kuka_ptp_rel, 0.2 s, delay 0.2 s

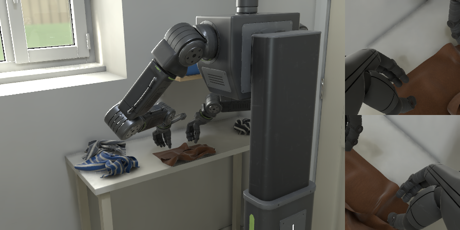R joints 23 32 -59 102 10 -60 62, 459 -78 848, -4 14 -99, 100 7 -3, 26, tips 13 20 104, 18 58 105, 3 59 105, -10 59 102, -23 60 92. L joints 30 31 -68 99 14 -55 66, 467 46 851, -5 -21 -98, -99 13 3, 23, tips 13 -23 104, 18 -58 105, 3 -60 105, -11 -59 102, -23 -60 92. Torso joints 852. Base. Camera -798 792 1420, 82 -50 -29, -53 -85 -3

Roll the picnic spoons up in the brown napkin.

R: PTP_REL {A1 0.40, A2 -0.57, A3 0.09, A4 -0.75, A5 -0.62, A6 -1.31, A7 0.22}
R: GRIP(15.5)
R: SET_thumb({thumb_x -1.2, thumb_y -4.6, thumb_z 3.0})
R: SET_index({index_x 0.0, index_y -0.1, index_z 1.3})
R: SET_middle({middle_x 0.0, middle_y -1.1, middle_z 0.7})
R: SET_ring({ring_x 0.0, ring_y -3.2, ring_z 0.0})
R: SET_little({little_x 0.0, little_y -3.1, little_z 0.0})
L: PTP_REL {A1 0.69, A2 -0.53, A3 0.08, A4 -1.11, A5 0.68, A6 -0.55, A7 -0.54}
L: GRIP(14.1)
L: SET_thumb({thumb_x 0.7, thumb_y -5.7, thumb_z -2.0})
L: SET_index({index_x 0.0, index_y 2.3, index_z -0.6})
L: SET_ring({ring_x 0.0, ring_y 2.7, ring_z 0.0})
L: SET_little({little_x -0.1, little_y 2.1, little_z 0.0})
